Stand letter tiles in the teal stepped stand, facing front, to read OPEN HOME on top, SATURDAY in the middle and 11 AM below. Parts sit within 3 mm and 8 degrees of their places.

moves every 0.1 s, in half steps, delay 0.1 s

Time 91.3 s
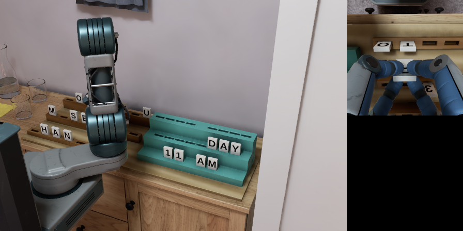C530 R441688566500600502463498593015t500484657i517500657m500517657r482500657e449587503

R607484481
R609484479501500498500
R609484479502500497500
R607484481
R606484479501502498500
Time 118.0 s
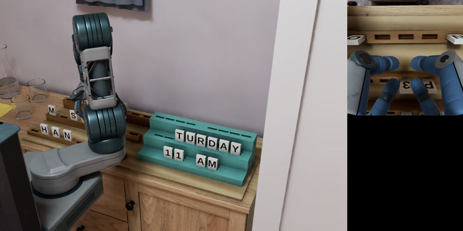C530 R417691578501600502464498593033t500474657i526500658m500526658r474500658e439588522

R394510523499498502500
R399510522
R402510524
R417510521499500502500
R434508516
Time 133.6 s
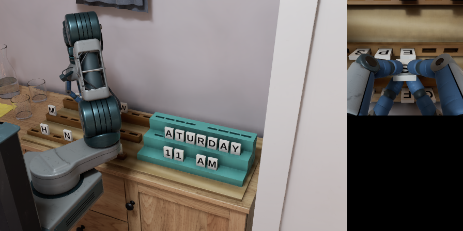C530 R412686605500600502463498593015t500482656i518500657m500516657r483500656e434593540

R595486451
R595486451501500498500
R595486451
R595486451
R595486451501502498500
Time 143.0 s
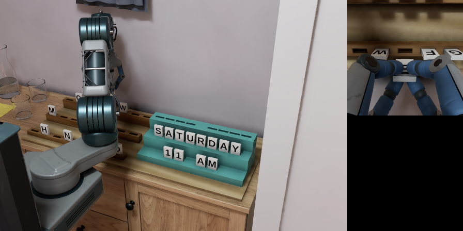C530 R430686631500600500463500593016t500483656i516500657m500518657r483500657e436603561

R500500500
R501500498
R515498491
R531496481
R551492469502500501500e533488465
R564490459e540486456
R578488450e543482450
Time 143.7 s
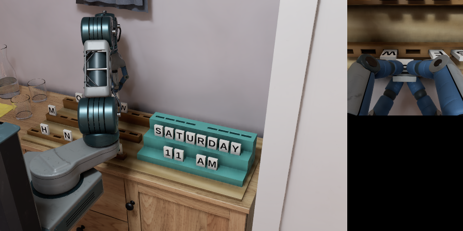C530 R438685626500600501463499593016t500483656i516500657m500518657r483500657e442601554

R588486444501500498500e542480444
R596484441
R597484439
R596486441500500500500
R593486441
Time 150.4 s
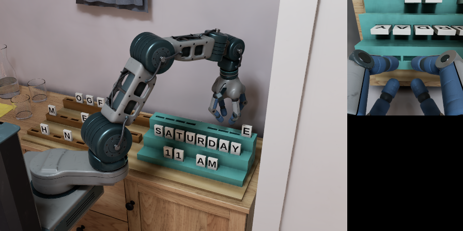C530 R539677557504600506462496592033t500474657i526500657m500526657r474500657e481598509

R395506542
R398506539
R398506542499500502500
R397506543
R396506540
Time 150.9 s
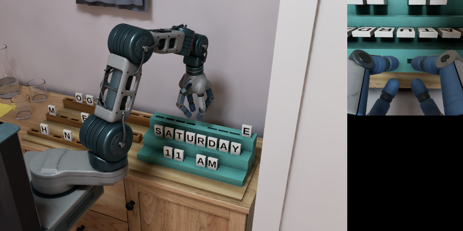C530 R511679569504600505462497593033t500474657i526500657m500526657r474500657e468593510

R399506540
R398508542498500503500
R398508542
R398508542
R398508542
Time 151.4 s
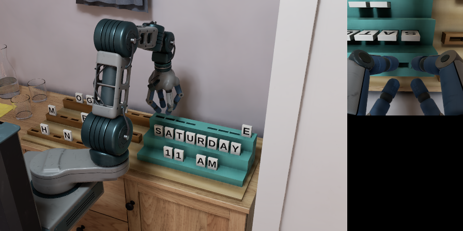C530 R484681579503600504463497593033t500474657i526500657m500526657r474500657e458590514

R396508540
R398508542
R399508540499500502500
R399510540e475508534
R396510540
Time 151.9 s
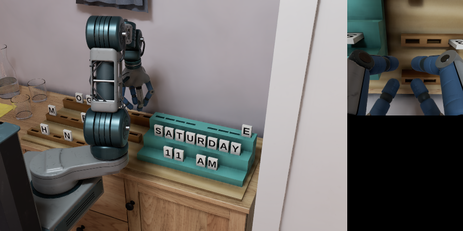C530 R457684590503600503463498593033t500474657i526500657m500526657r474500657e451590522

R396508540500500503500
R397508543
R398510542
R399508540499500502500
R399510540
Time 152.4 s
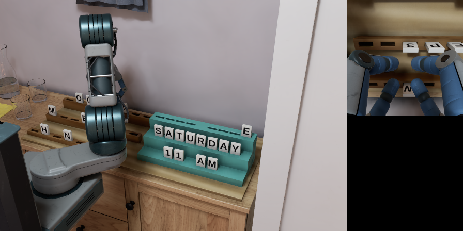C530 R429686601502600502463498593033t500474657i526500657m500526657r474500657e441593534

R398510542
R398510542
R399510540
R399510540499500502500
R399510540e445532553
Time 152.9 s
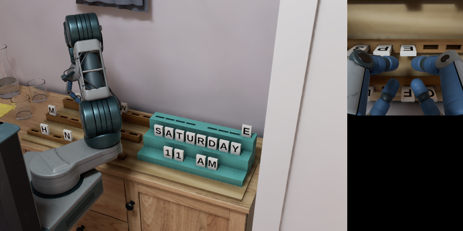C530 R402688612501600501463499593033t500474657i526500657m500526657r474500657e427597549

R398510542
R399510540
R400510538
R411510534500500503500
R428506530
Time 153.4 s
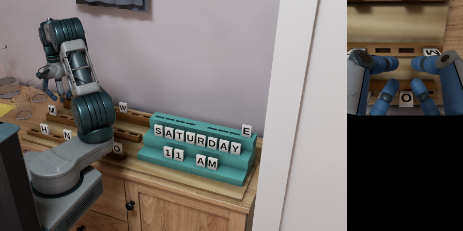C530 R376691622501600500463500593033t500474657i526500657m500526657r474500657e410606562

R447506522
R462504516
R478502508
R492500504
hold
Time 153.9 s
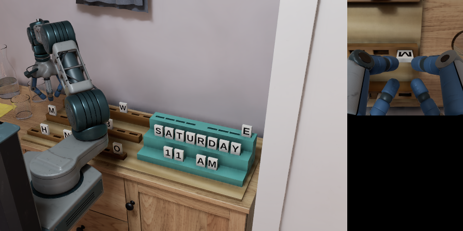C530 R367692626500600501463499593033t500474657i526500657m500526657r474500657e404609566

hold
hold
R500522497
R501544496
R501556498497500500500
R501552498t500504500i496500500m500495500r504500500
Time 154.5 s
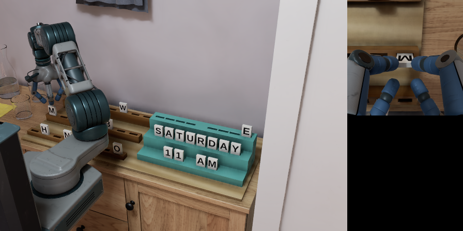C530 R367700625500600500463500593033t500474657i526500657m500526657r474500657e403611568

R500540500
R501526498i496500500r504500500
R500512500t500504500i496500500m500495500r504500500
Ri496500500m500495500r504500500
Rt500504500i496500500m500495500r504500500
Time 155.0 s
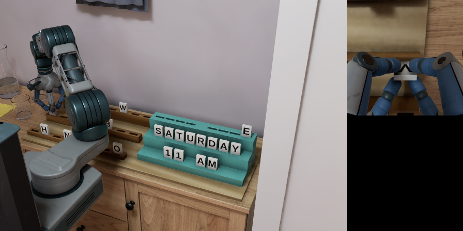C530 R367706625500600500463500593021t500479657i520500657m500519657r479500657e403613569

Rt500504500i496500500m500495500r504500500
Rt500504500i501500500m500501500r504500500
Rt500501500i497500499m500496498r503500499
R501494498t500503498i492500496m500491495r507500496
R500484500t500506496i486500494m500486493r511500494
R500468500
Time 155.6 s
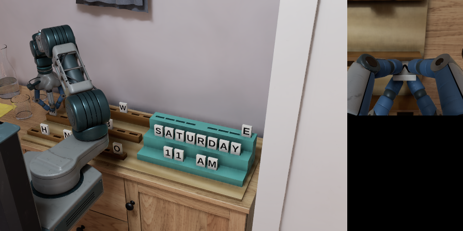C530 R367705625500600500463500593016t500482657i518500657m500517657r483500657e403613569

R500456500i489500494
R500446500
R500442500
R500450500m500489495
R500464500
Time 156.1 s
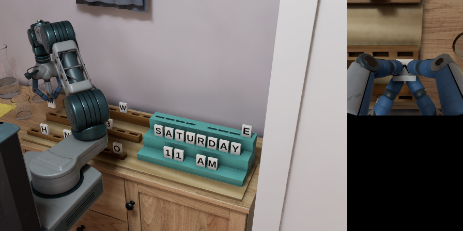C530 R367691625500600500463500593015t500482656i518500657m500516657r483500656e404608566

R500482500
hold
hold
hold
R516498492
R534496486e528492484
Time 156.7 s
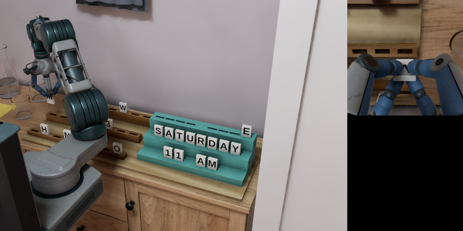C530 R368689625500600500463500593015t500482656i518500657m500516657r483500656e405607565

R555492480503500500500e544488471
R570490474e551480464
R586490466e559470458
R597488462
R601486460
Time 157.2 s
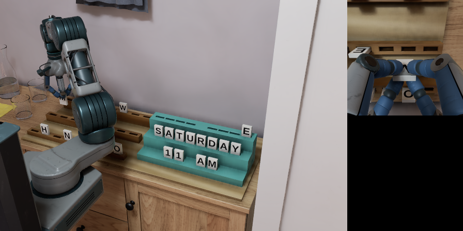C530 R387687617500600501463499593015t500482656i518500657m500516657r483500656e419601555

R602486458
R604486460
R602486461500500497500
R602486461
R601486460
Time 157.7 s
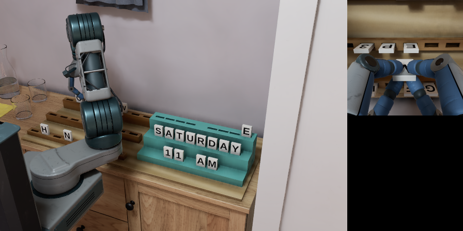C530 R415683607501600502463498593015t500482656i518500657m500516657r483500656e435594541

R602486458
R604486460500500500500
R602486461
R602486461501500498500
R601488460
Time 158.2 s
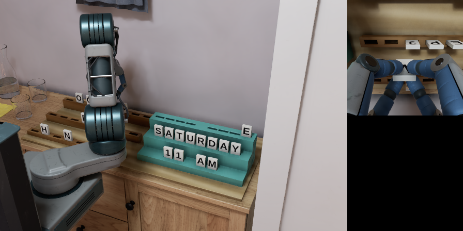C530 R442679596501600503463498593015t500482656i518500657m500516657r483500656e446590526

R601486460i489500495m501489494
R602486461m501489494
R604488460m501489494
R602488458m501489495e530504465
R601486460501500498500m501489495
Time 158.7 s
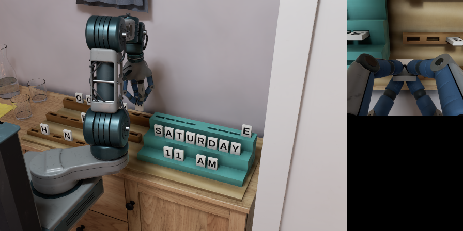C530 R469676585501600503463498593015t500482656i518500657m500516657r483500656e454590516

R601486460m502489495
R602486461m502489495
R602488461500502497500m502489495
R602488461m502489495
R601488460501500498500m502489494
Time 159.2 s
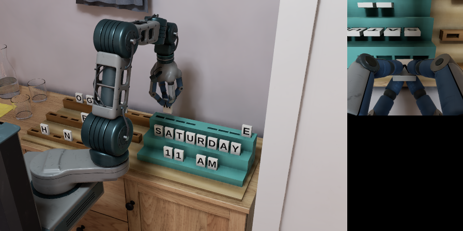C530 R496672575502600504463497593015t500482656i518500657m500516657r483500656e462591511

R602488461m502489494
R604488460m502489494
R604488460m502489495
R601490460m502489495
R601492460501500498500m502489495e549522496
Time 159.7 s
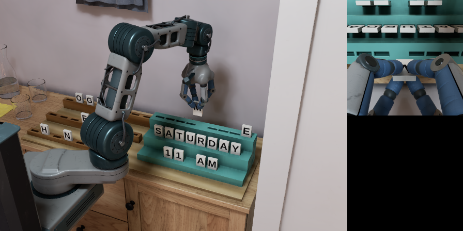C530 R524669564502600504463497593015t500482656i518500657m500516657r483500656e473594510

R600492462m502489495e552526495
R595492463501502498500m502489495e552528498
R580496469m502489495e546526500
R566500475501500498500m502489495e537524501
R548500482m502489495e526518500
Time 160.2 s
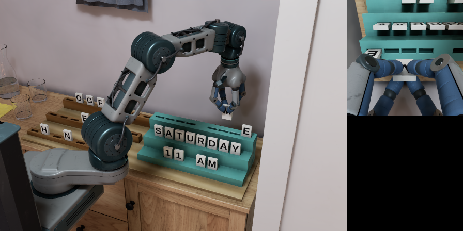C530 R547668555502600505463496593015t500482656i518500657m500516657r483500656e486601510

R530502488m502489495e516512500
R514500496500500497500m502489495e506506499
Rm502489495e500504497
Rm502489494
Rm502489494
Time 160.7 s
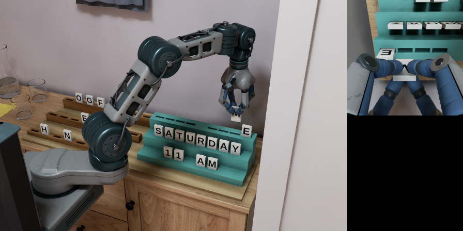C530 R551668553503600505463496593015t500482656i518500657m500516657r483500656e489603510

R500504500m502489494
R500522500503500500500m502489495r509499496
R498540499m502489495
R498546499502500501500m502489495
R499544502m502489494
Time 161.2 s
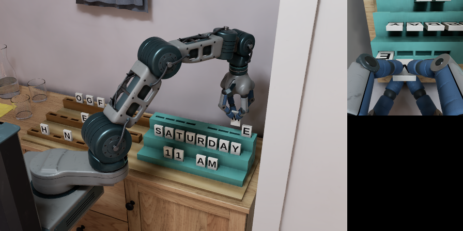C530 R551675553503600506463495593015t500482656i518500657m500516657r483500657e489604509

R500536500m502489494
R500528500m502489494
R500520500m502489495r508499496
R499518502m502489495r508499496
R500516500m502489495r508499496
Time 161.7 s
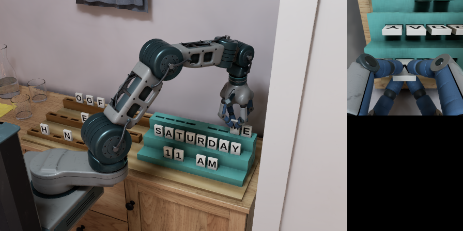C530 R551682554503600506463495593015t500482656i518500657m500516657r483500657e490605510

R500512500m502489495r508499496
R500506500i488499494m502489494
Ri488499494m502489494
Rm503489495r508499496
R500500500m503489495r508499496
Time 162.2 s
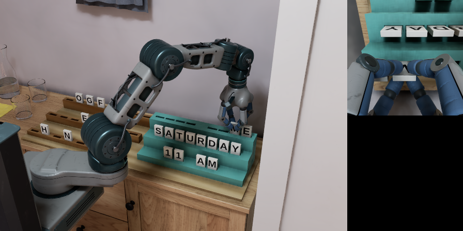C530 R551684554503600506463495593015t500482656i518500657m500516657r483500656e490605510

Rt500505498i491499496m502492496r506499497
Rt500502499i497500499m501497499r502500499
Rt500499500i501500500m500501500r499500500
Rt500497500i503500500m500503500r497500500
Rt500495500i505500500m500505500r495500500
Rt500493500i507500500m500509499r492500500
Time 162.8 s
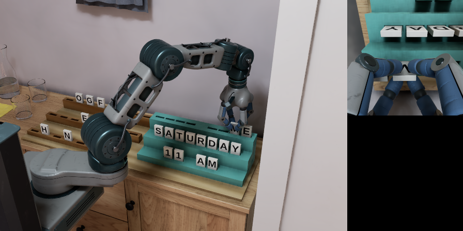C530 R551684554503600506463495593020t500480656i520500657m500519657r481500657e490605510

Rt500494501m500508500
Rt500497501i503500500m500505500
Rr499500501
hold
R500498500
R498494499
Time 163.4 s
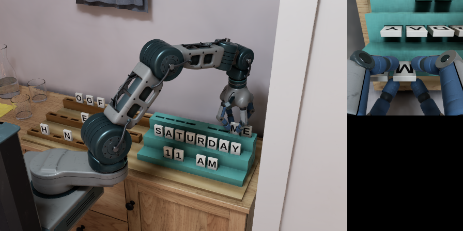C530 R551684554503600506463495593033t500474657i526500657m500526657r474500658e490605510

R498490499
R498484499
R500478500
R494472501
R484470500
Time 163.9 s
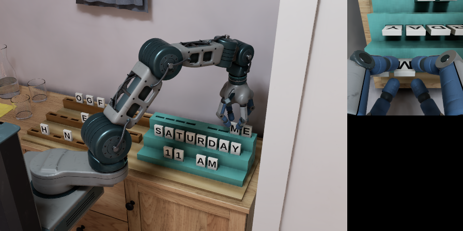C530 R550679553503600506463495593033t500474657i526500657m500526657r474500658e489604509

R458480502499500502500
R429492505
R410504507497500500500
R401508506
R397512505
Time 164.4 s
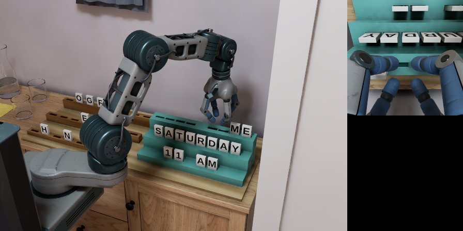C530 R532678555503600505463496593033t500474657i526500657m500526657r474500658e477596505

R397514505498500503500
R397516505
R397518507
R398518506499500502500
R398520506
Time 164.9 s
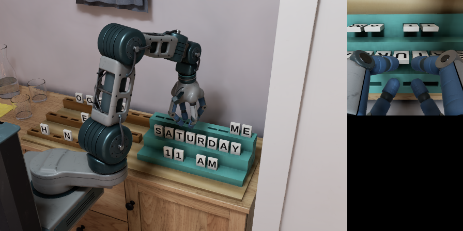C530 R504682556502600504464497593033t500474657i526500657m500526657r474500658e463590500

R400520507
R400520507498498503500
R398522506
R398524506
R398522506499500502500
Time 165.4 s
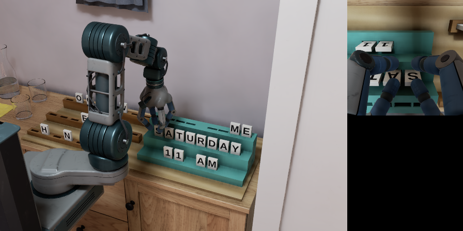C530 R477688558502600503463498593033t500474657i526500657m500526657r474500658e455587497

R398522506
R403522507498500503500
R407522508
R419518505
R435514505499500502500
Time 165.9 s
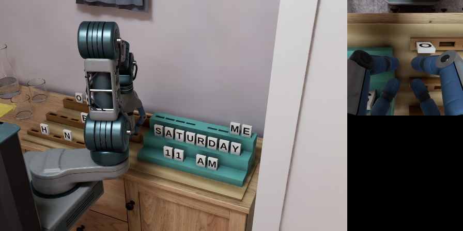C530 R452694559501600501463499593033t500474657i526500657m500526657r474500658e451587499

R455510502
R470508502
R484502500499498502500
hold
hold
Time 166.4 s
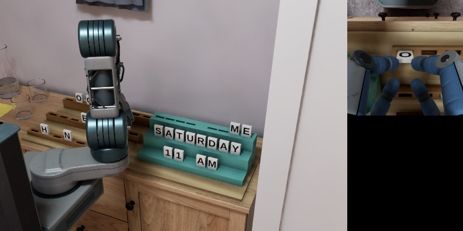C530 R445695559500600500463500593033t500474657i526500657m500526657r474500658e450587502

hold
R500522500
R500544500
R501554498e499512537
R501552498t500505500i496500500m500496500r506500500e499514533
R501538498
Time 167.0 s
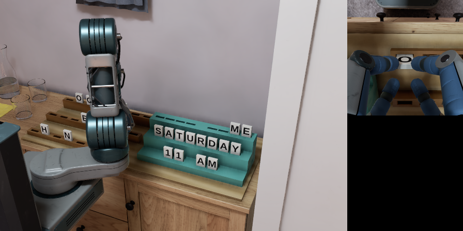C530 R445704559500600500463500593033t500474657i526500657m500526657r475500658e450589509

R500524500t500505500i496500500m500496500r506500500
R500512500t500505500i496500500m500496500r506500500
Rt500505500i496500500m500496500r506500500
R500500500t500505500i496500501m500496501r506500500
Rt500499499i496500500m500496500r500500499
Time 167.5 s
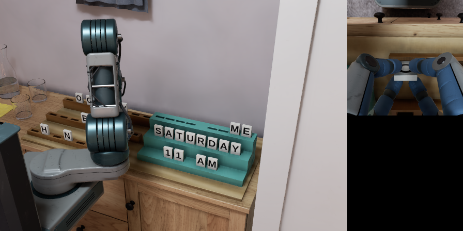C530 R445709559500600500463500593020t500481658i520500657m500520657r482500659e449590512

Rt500499499i501500500m500495500
R500500500t500504499i497500499m500497499r506500498
R500494500t500508498i493500497m500494497r512500496
R500484500t500511496i487500494m500490494r515500493
R500470500i487500493m500488493r516500492
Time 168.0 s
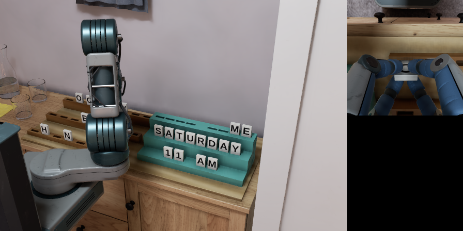C530 R445707559500600500463500593016t500482658i518500657m500517657r484500658e449589510

R500456500
R500446500i488500494m500490495
R500444500
R500452500
R500464500
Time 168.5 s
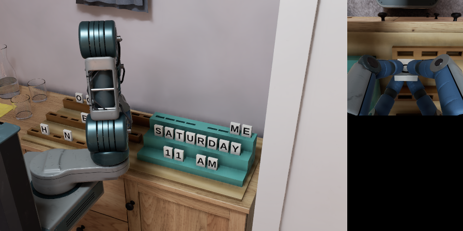C530 R445694559500600501463499593015t500483658i517500657m500517657r484500658e450587500

R500480500
hold
hold
hold
R516498500i489499495r515499493
R533494501
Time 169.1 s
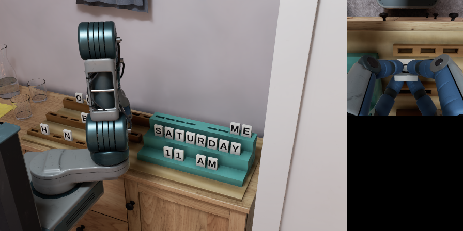C530 R445692559500600500463500593015t500483658i517500657m500517657r484500658e451587499

R554488500
R570482499501500498500i489499495r515499493
R584478498i489499495r515499493
R597474498501500498500i489499495r515499493
R601472498501500498500i489499495r515498493
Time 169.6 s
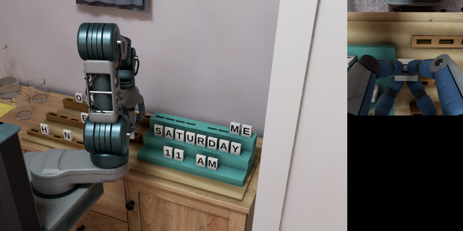C530 R463688559500600501462499593015t500483658i517500657m500517657r484500658e453587496

R602472497502500497500i489498494r515498492
R602472497i489498494r515498492
R601470498i489498494r515498492
R601472498501502498500i489498495r515498493
R601472498i489498495r515498492
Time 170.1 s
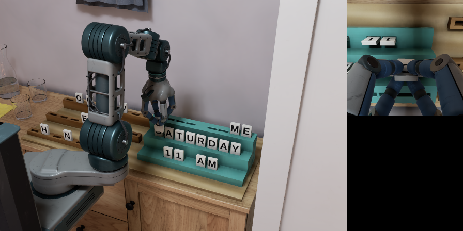C530 R490680558501600502462498593015t500483658i517500657m500517657r484500658e458588498

R601472498502500497500i489498495r515498492e540512514
R601472498i489498495r515498492
R602474497i489498495r515498493
R602474500502500497500i489498495r515498493
R600476500i489498495m499491496r515498493
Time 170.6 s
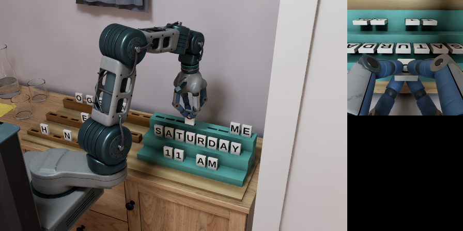C530 R517672558502600504462497593015t500483658i518500657m500517657r484500658e470592504

R594478498i489498495m499491496r515498492
R580486499i489498495m499491496r515498492
R566492501501500496500i489498495r515498492
R547496499i489498495r515498492
R530500498502500497500i489498495r515498492
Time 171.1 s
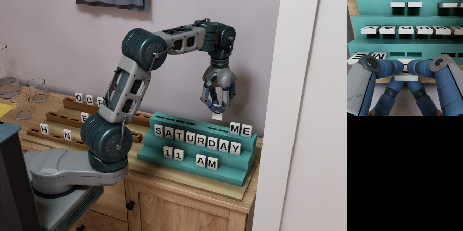C530 R539668557504600505462497593015t500483658i517500657m500517657r484500658e481598509

R516502500i489498495r515498492
Ri489498495r515498492
Ri489498495r515498492
Ri489498495r515498492
R500502500t500510495i489498495r515498492
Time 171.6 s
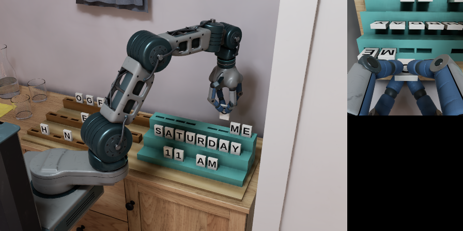C530 R542668557504600506462496593015t500483658i517500657m500517657r484500658e482599509

R499520502i489497495r515497492
R497538500i489497495m499491496r515497492
R497546500i489497495m499491496r515497492
R500544500503500500500i489497495m499491496r515497492
R501534498i489497495m499491496r515497492
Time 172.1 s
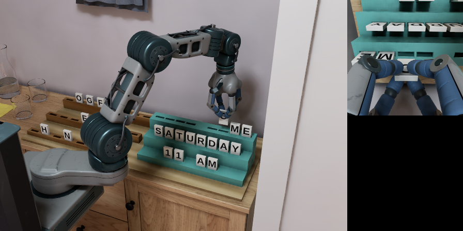C530 R541676558504600506462496592015t500483657i517500657m500517657r484500658e483600510

R501524498i489497495m499491496r515497492
R499520502i489497495m499491496r515497492
R499518502t500509496i489497495m499491496r515497492
R500516500i489497495m499491496r515497492
R500514500i489497495m499491496r515497492
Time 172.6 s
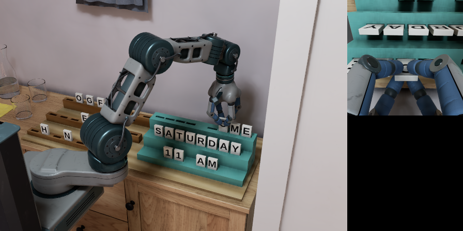C530 R542683557504600507462495592015t500483657i517500657m500517657r484500658e484600510

Ri489497495m499491496r515497492
R500502500i489497495m499491495r515497492
Ri489497495m499491496r515497492
Ri490497495m499491496r515497492
Rt500507497i492498496m499493497r511498494
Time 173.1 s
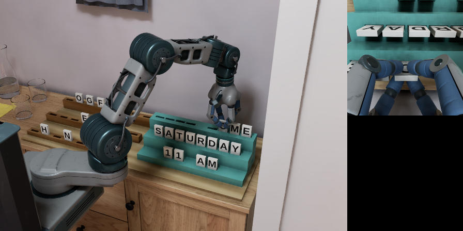C530 R541684557504600507462495592015t500483658i517500657m500517657r484500658e484601510

Rt500502499i497499499m500498499r504499498
Rt500499500i501500500m500501500r499500500
Rt500497500i503500500m500503500r497500500
Rt500495500i505500500m500505500r495500500
Rt500492500i509500500m500509500r490500499
Rt500493500i508500500m500509500r491500499
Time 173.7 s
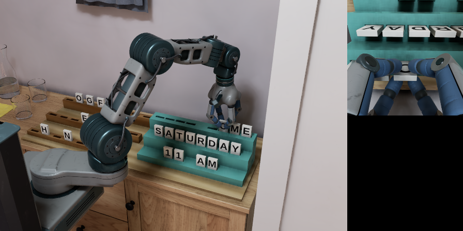C530 R541684557504600507462495592023t500478658i521500657m500521657r480500658e484601510

Rt500496500i504500500m500504500r495500499
hold
Rt500501500i499500500r501500500
hold
hold
